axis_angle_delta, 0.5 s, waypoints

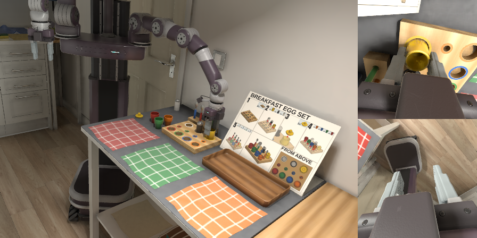R 327 -221 1116, 0 1 -100, 0 -100 -1, 55. L 434 567 863, -1 -1 -100, 61 -79 0, 41. Base. Camera 1655 275 1474, -90 10 -42, 6 99 11

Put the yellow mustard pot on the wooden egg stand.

right position: 0.0 0.0 0.0
left position: 0.1 -0.1 -1.1; rotation: 0.71 -0.71 -0.01 0.1; gripper: 3.1
base: 0.0 0.0 0.0
